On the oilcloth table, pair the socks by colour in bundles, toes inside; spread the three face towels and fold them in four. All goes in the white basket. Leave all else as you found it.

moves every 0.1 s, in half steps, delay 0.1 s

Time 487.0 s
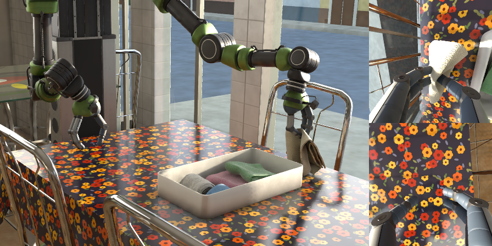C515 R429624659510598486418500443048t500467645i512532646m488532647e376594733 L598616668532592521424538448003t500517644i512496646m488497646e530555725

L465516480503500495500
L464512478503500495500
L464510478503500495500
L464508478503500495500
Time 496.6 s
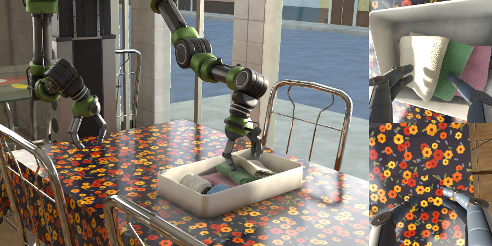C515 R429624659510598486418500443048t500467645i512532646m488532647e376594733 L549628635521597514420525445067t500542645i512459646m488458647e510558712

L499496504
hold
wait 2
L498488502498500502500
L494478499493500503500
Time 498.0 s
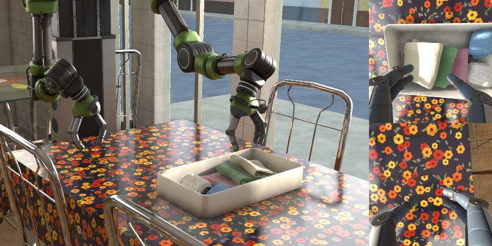C515 R429624659510598486418500443048t500467645i512532646m488532647e376594733 L551613634511599498418509444067t500542645i512459646m488458647e513563718

L527468508491500506500
L521476506493500505500
L511486506
hold
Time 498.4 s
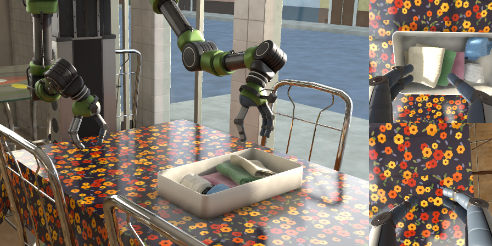C515 R429624659510598486418500443048t500467645i512532646m488532647e376594733 L556607635507599492417501444067t500542645i512459646m488458647e516562719

hold
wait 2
R500492502 L500492502
R500480502e500482498 L500480502e503478496
R500464502e500466498 L500464502e503460496
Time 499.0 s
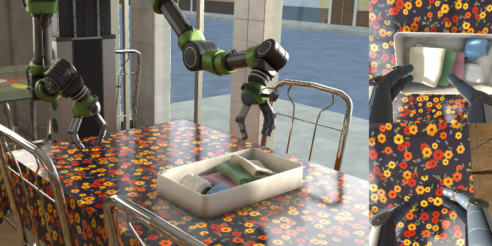C515 R429624659510598486418500443048t500467645i512532646m488532647e376594733 L557606636506599492417500444067t500542645i512459646m488458647e517562720

R498450502e500450498 L498448502e500446498
R498440502e503448496 L498438502e503442496
R498434502e503448495 L498434502e503442496
R500438500e503448495 L500438502e503442496
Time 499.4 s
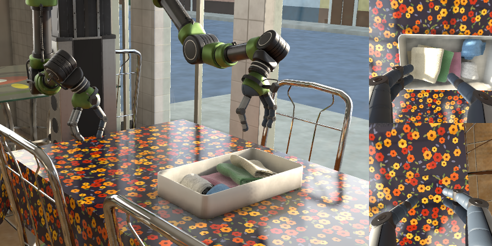C515 R429616659510598486418500443048t500467645i512532646m488532647e376587732 L557598636506599492417500443067t500542645i512459646m488458647e517554720

R500444502e501448496 L500444502e502444498
R500448502e500448498 L500448502e502444498
R500448502e500448498 L498448502e500446498
R498446502e500448498 L498444502e500444498
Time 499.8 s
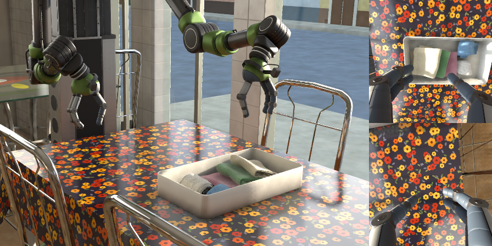C515 R429605659510598486418500443048t500467645i512532646m488532647e376577732 L557588635506599492417500443067t500542645i512459646m488458647e517545719

R498448502e500448498 L498446502e500444498
R498448502e500448498 L500446502e502444498
R500448502e500448498 L500448502e502446498
R500446502e501450496 L500446502e502446498
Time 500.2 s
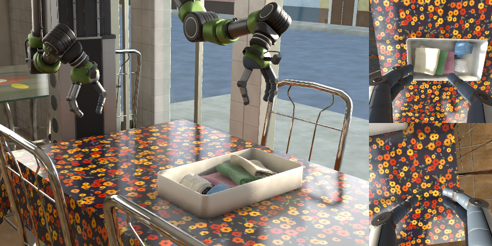C515 R429596659510598486418500443048t500467645i512532646m488532647e376568732 L557579635506599492417500444067t500542645i512459646m488458647e517536719

R500450502e500450498 L497450504e500448498
R500458502e500450500 L497458504e500448500
R498474502e500460502 L497472504e500460500
hold
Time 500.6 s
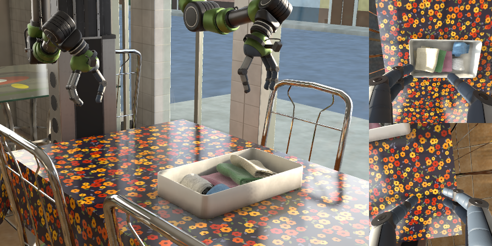C515 R429588659510598486418500443048t500467645i512532646m488532647e376559732 L557570636506599492417500444067t500542645i512459646m488458647e517527719

R498496502
hold
hold
hold
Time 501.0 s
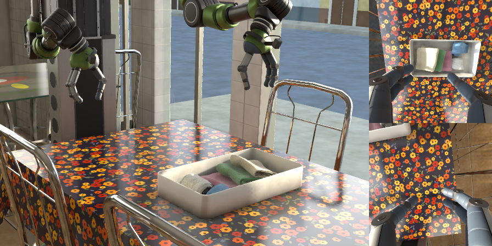C515 R429586659510598486418500443048t500467645i512532646m488532647e376556733 L557569636506599492417500444067t500542645i512459646m488458647e517524720

hold
Rt500492500i500508500m500508500 L490500520t500507500i500492500m500493500
Rt500484500i500516500m500516500 L479504541502500500500t500516500i500484500m500484500
Rt500477500i500523500m500523500 L467510569504500503500t500522500i500477500m500478500
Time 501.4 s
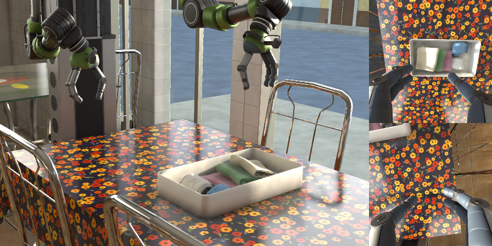C515 R429586659510598486418500443061t500460646i512539647m488538647e376556733 L555569638506599492418500443079t500549645i512452647m488452647e516527722

Rt500475500i500526500m500525500 L457514589507500506500t500523501i500478501m500479501
Rt500474500i500523501m500523501 L450518604507500506500m500487500
Rm500515500 L447518607507502506500t500510499i500490499m500490499
Rt500490499i500511499m500511499 L447518607t500504499
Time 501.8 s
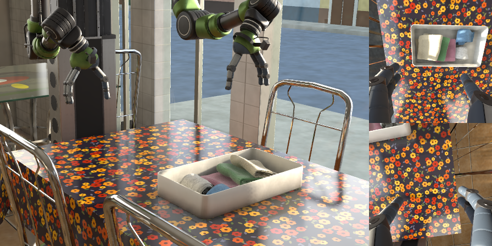C515 R429586659510598486418500443116t500432646i512566647m488565648e376556733 L549572652504600495417500444123t500571646i512430647m488432647e511536730

Ri500505499m500506499 L447518607
L447518607500500500500i500499500
Rt500499500 L447518607496500497500
L447518607495500497500
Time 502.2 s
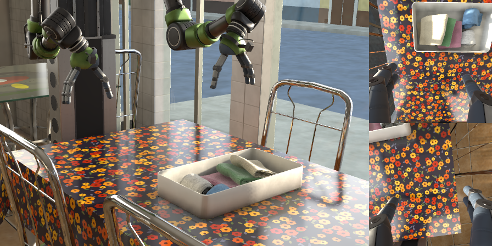C515 R429586659510598486418500443126t500426645i512572647m488573647e376556733 L540575671503600495417500444126t500574645i512427646m488428647e502547744

L446518609493500496500
L447518607493500496500
L447518607493500494500
L450516600493500494500
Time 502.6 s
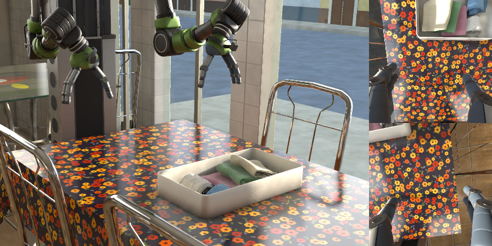C515 R429586659510598486418500443126t500426645i512572647m488573647e376556732 L531578689506599490417499444126t500574645i512427647m488427647e489555761

L454514591495500495500
L464512572
L472510553
L483506531
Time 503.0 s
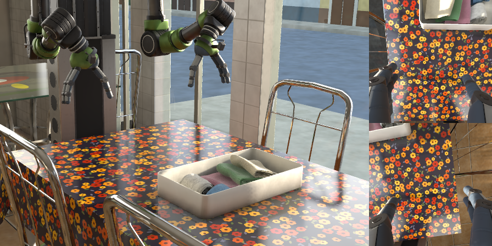C515 R429586659510598486418500443126t500426645i512572647m488573647e376556732 L523581704509599487417500444126t500574645i512427647m488427647e476558776

hold
hold
L500498502
hold
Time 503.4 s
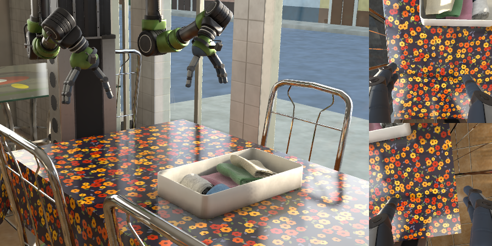C515 R429586659510598486418500443126t500426645i512572647m488573647e376556732 L522582707509599487417500444126t500574645i512427647m488427647e473558779

hold
hold
hold
hold
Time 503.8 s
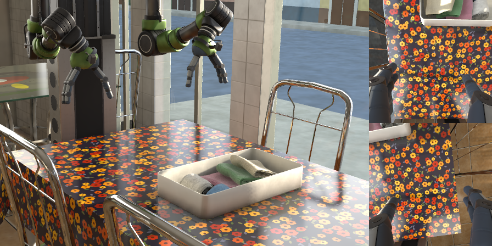C515 R429586659510598486418500443126t500426645i512572647m488573647e376556732 L522582707509599487417500444126t500574645i512427647m488427647e473558779

hold
hold
hold
hold
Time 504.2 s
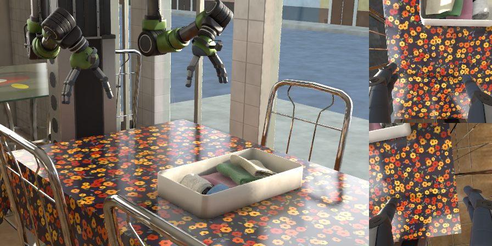C515 R429586659510598486418500443126t500426645i512572647m488573647e376556732 L522582707508599487417500444126t500574645i512427647m488427647e473558779

done
